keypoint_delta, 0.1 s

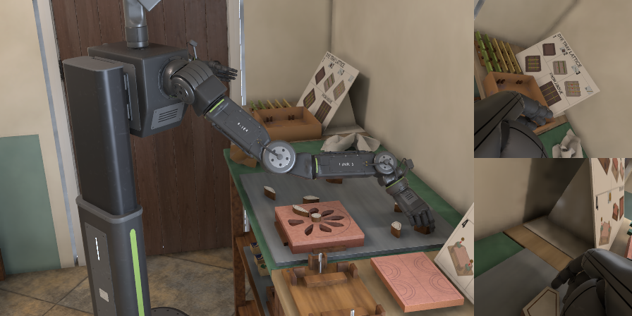R 495 774 1389, 35 92 15, 39 0 -92, 36, tips 12 6 104, 12 72 105, 5 37 62, -8 34 55, -18 33 49. L -40 488 2069, 90 15 -40, -34 -33 -88, 81, tips 13 10 103, 18 -89 104, 3 -89 105, -11 -90 102, -24 -88 86. Base. Camera 811, -1 38 93, 100 3 0

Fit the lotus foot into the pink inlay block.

R499500501500500503502500494t500500500i500500500m500500500l500500500 L500500500500500500500500500 B500500500
